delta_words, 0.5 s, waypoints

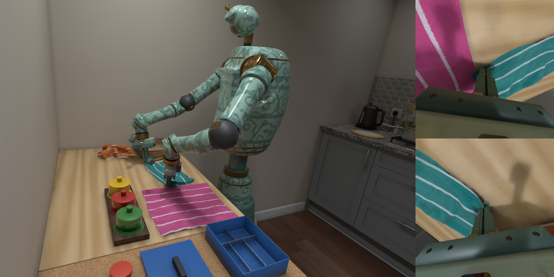R -272 516 1223, 22 97 -12, -96 23 14, 2. L -122 517 1012, -7 95 31, -10 -32 94, 2. Base. Camera 537, 3 28 96, 99 -10 0

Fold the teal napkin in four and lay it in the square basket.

R left 6 up 2 away 1 open 21 L right 2 up 1 near 7 tipaway 0 open 21 B500500500
